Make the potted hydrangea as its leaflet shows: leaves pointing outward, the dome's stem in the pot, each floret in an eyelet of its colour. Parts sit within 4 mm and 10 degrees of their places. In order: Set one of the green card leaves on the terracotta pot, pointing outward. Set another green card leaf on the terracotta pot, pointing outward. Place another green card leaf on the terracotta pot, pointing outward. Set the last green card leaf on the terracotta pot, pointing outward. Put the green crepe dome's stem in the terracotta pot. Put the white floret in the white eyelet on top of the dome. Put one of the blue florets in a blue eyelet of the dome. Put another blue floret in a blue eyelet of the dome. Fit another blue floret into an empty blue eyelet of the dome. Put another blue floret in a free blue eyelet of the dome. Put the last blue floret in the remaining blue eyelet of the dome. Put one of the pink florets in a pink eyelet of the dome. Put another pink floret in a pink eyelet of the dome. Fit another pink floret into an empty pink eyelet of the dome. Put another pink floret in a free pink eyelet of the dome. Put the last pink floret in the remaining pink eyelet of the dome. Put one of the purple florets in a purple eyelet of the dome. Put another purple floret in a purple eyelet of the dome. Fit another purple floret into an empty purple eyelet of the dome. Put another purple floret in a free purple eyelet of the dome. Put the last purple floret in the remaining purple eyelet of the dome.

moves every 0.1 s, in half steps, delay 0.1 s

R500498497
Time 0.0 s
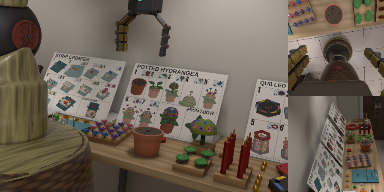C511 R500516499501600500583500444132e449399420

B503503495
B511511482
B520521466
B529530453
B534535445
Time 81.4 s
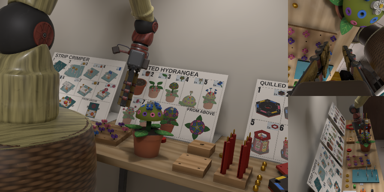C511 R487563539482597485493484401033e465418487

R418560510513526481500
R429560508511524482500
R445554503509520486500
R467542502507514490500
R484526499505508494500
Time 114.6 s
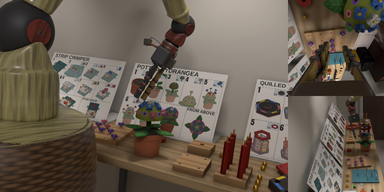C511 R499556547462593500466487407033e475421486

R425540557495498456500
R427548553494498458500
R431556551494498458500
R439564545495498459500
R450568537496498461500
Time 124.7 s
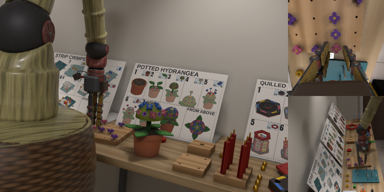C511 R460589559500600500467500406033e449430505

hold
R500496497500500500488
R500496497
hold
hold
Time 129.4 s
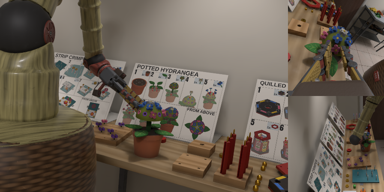C511 R500563531564544437455455423023e448444518

hold
hold
hold
R498496497500500500504
R489490508502502503500
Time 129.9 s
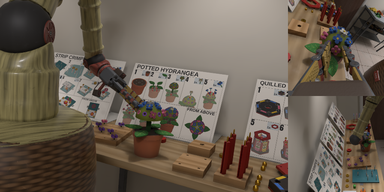C511 R500563531564544437455455423030e448443519

R478484524509502509500
R461486548520502517500
R450494567530502528500
R444506583538504534500
R443518591542506536500
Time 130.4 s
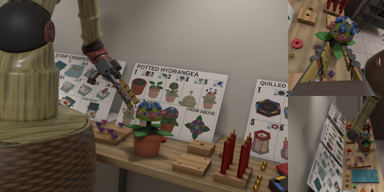C511 R491561543555563445460462416033e445437515

R445526595543506538500
R446532596544504540500
R447540593545504541500
R449546589545506541500
R456550582543506538500
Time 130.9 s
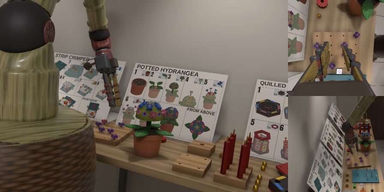C511 R476570569525593474466483407033e446433512

R464554569538504534500
R476548545530502528500
R489536523523502518500
R495518506513502511500
hold
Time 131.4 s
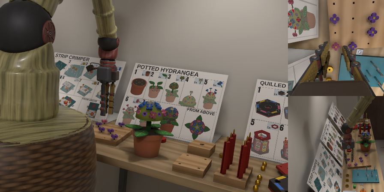C511 R469583583501600499466500406033e452436513

R500498497
hold
R500500497
R500512497
R499524496502498499500
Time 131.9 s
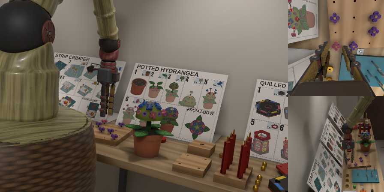C511 R469583583500600500466500406033e453437513

R499526496
R498522497
R499512498
R500502497
hold
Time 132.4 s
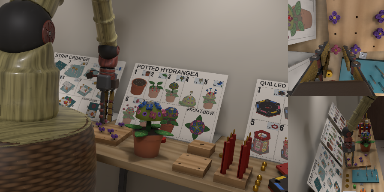C511 R469590583501600500467500406033e453440516

R499494496500500500488
hold
hold
hold
hold
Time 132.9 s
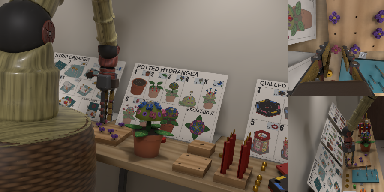C511 R469589583501600500467500406023e453440515

hold
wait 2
R500482497
R500466497500498500500
R503452490500492493500
R502448476497486485500
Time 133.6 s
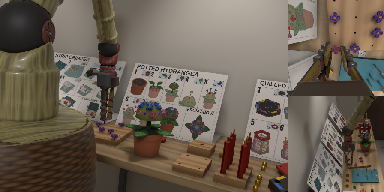C511 R469586583501600500467500406023e453438514

R505442449496474474500
R510442426493462463500
R513446406491456457500
R516452399490456455500
R519458397490456455500
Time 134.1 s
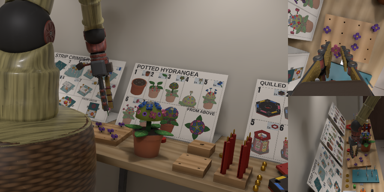C511 R471573568527596500494501400023e444425501

R520462396490456455500
R522466395490456455500
R522468395490456455500
R525470395490458455500
R528472396490458455500
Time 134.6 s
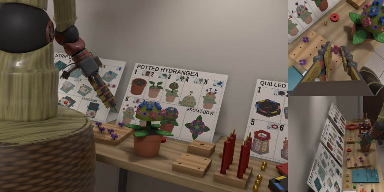C511 R476563541561579511532488406023e434417482

R530474396490458455500
R532478398491458457500
R536484407492460462500
R539490424492466466500
R535500457495478476500
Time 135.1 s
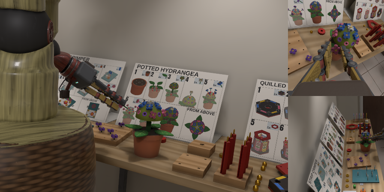C511 R485558515578553534557464426023e432420468

R529508486498490487500
R517508500
R506502498499500498500
Re501500552
hold
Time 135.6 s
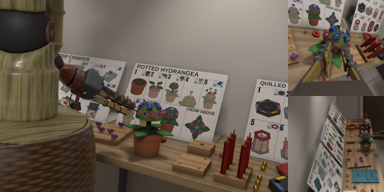C511 R491559510579544542560455433023e436425470

Re500502537
Re501502524
hold
hold
hold
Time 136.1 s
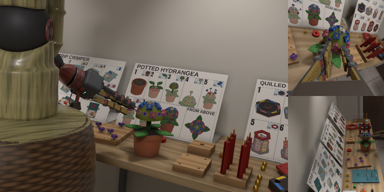C511 R491559510580544541560455433023e436424476

hold
R504498499e503506490
R510502503499500498500
R514506505
R515506507
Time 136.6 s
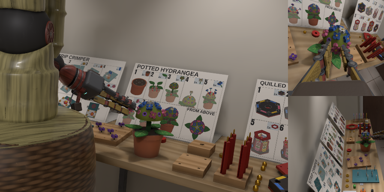C511 R492560510580544541559455433023e437425475

R515506507
R515506507
R516506505
R514504502
R508502501
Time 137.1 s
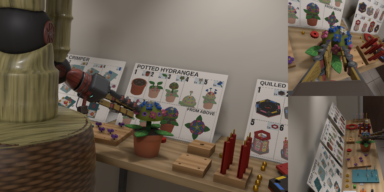C511 R496562513580544541559455433023e440428477

hold
hold
hold
hold
hold
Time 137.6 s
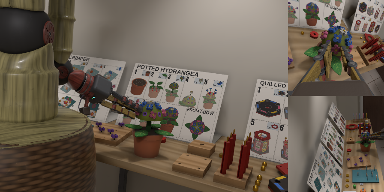C511 R497563513580544541559455434023e441428478

R500496497502500499506
hold
hold
hold
hold
hold
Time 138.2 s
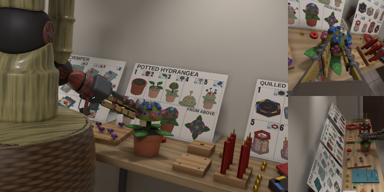C511 R498563513580543541559455433029e441429478

R496496495500502503500
R486492495502506506500
R478488497504512512504
R471492511505526524500
R468500528507538537500
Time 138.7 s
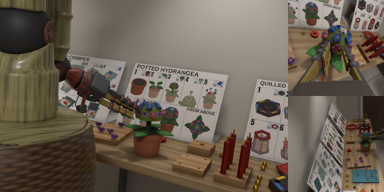C511 R495562513580547538558458430029e439426476

R467510544509546546500
R470516547509550550500
R474520546511552552500
R477522544512552551500
R479526543512552551500
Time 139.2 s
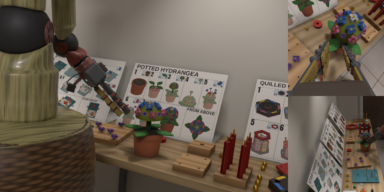C511 R487565523565575512535483408033e438416477

R481530539512550551500
R486536535512548551500
R491538529511548546500
R495538521509544543500
R497538512510540540500
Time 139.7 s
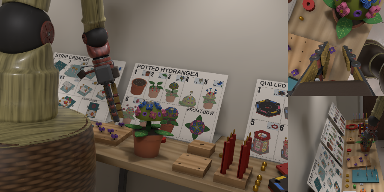C511 R482575534524597497489500401033e453416489

R499534506510534535500
R502526499507526527500
R502514496505516516500
R500504497
hold
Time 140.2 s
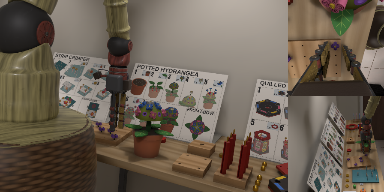C511 R482583536500600500466500406033e462420493

hold
R500500497
R502512499
R503526500500498500500
R500530500
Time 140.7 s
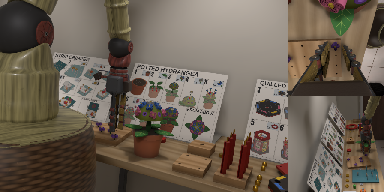C511 R482584536500600500466500406033e463421494

R499524498
R499510496
R499500496
hold
R500496497500500500488
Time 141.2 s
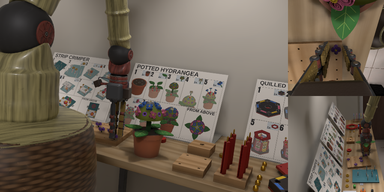C511 R482590537500600500467500406033e465425497

hold
R499498498
hold
hold
R500496497
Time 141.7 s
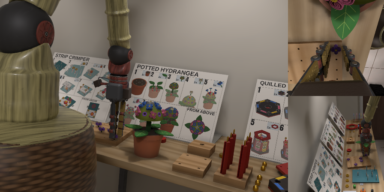C511 R482590537500600500467500406026e465425498

hold
hold
hold
R500480497
R500466497501502502500
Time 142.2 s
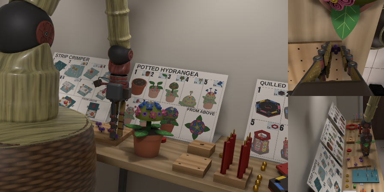C511 R482590537500600500467500406023e465425497

R500458497506512505500
R501460494508524511500
R505456489514540519500
R507452485520552527500
R507450480524558529500
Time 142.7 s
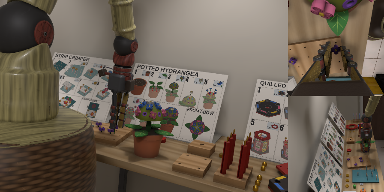C511 R483580536492599507451502413023e465418488

R509450476524560529500
R509454471524560529500
R511458467522560531500
R513460463522562531500
R513464461524562529500
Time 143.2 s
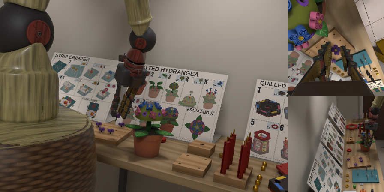C511 R485568529478590537412498452023e468413468

R513468456524560529500
R514472455522560531500
R516476454522560531500
R515478452522560531500
R515480452521560529500
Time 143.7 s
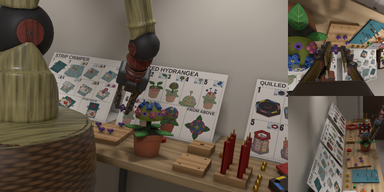C511 R489560518484573567403475504023e469413452

R515484452521560529500
R516488454524560529500
R516490454524560529500
R519492454521560529500
R520494456521560529500e524520485
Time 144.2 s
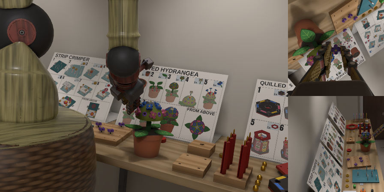C511 R494557505510555583429445544023e471416442

R522502466521556529500
R523510478519550526500
R520512497512534516500
R511510512506518508500
R502506513502508503500
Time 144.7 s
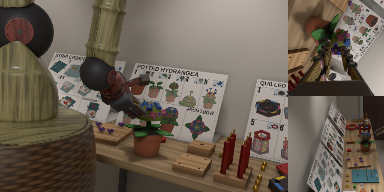C511 R501558498537546581469424557023e477422442

hold
hold
hold
R505500504
R511502512500498500500
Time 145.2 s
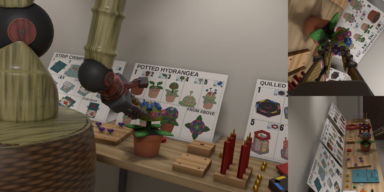C511 R501559500539545580473423557023e478424445

R512506516
R510508517
R507508517
R506506515
R504502509
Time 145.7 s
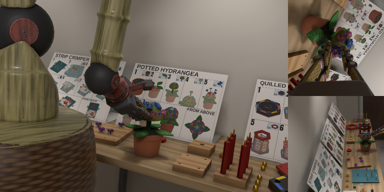C511 R504561504539546580472423557023e479426449

R501500502
hold
hold
hold
hold
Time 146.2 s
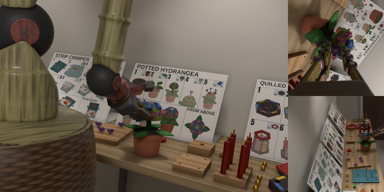C511 R505562506539545580472423557023e480427450

hold
hold
hold
hold
hold
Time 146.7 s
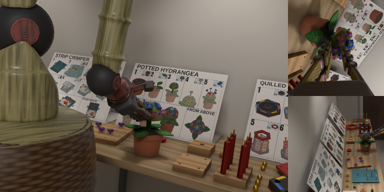C511 R505562506539545580472423557023e480427451

hold
hold
hold
hold
hold
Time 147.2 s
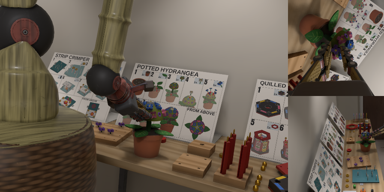C511 R505562506539545580472423557023e480427451

R499496498500500500506
hold
hold
hold
hold
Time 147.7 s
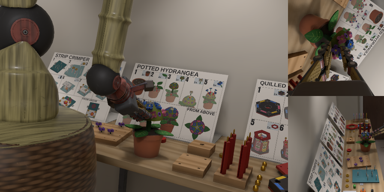C511 R505562506539546580472423557023e480426451

hold
R498494494499498498504
R494488485496492495500
R487476479494482492500
R477462479488466484500
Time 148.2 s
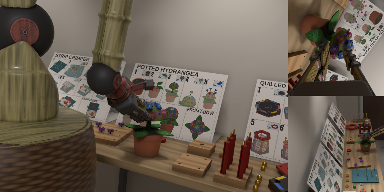C511 R504561505537546581470424558033e479425449

R471458491482452476500
R466466515477442472500
R463478537476438471500
R465492553476438471500
R468502558476438471500
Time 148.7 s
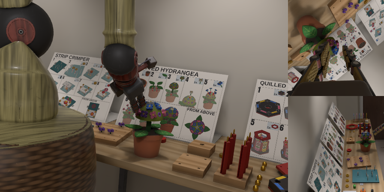C511 R496553506512555583432444547033e469413442

R472508560478436469500
R474510559478436469500
R475514561476438471500
R477518559477440472500
R477522559479440471500
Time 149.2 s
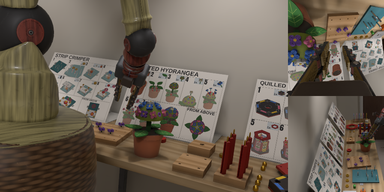C511 R489556522486573567404474507033e465410453

R478524558479438471500
R480526557478438469500
R480530554478440469500
R481534551479440471500
R481538549477440472500
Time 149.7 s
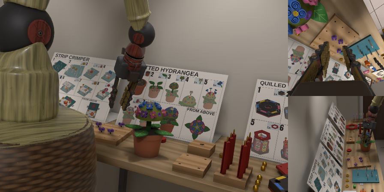C511 R483564539478590538411497455033e466411472

R484544542476438471500
R484548536479440471500
R487550527480444473500
R491544519482450476500
R496534508487462482500
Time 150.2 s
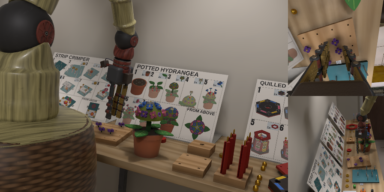C511 R479577551491599508448502415033e462420495

R498520501493476488500
R500508497498490494500
hold
hold
hold
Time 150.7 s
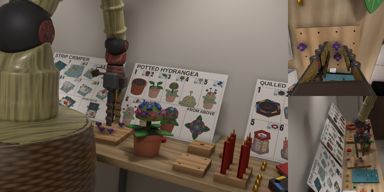C511 R478583553500600500466500406033e460424501

R499512496500498500500
R498526494
R498528494
R500520497
R500510497
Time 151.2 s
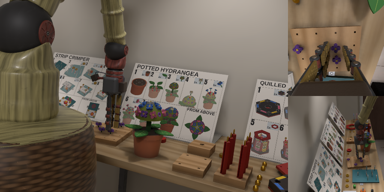C511 R478588552500600500466500406033e461427504

R500502497
hold
R500496497500500500488
hold
hold
hold
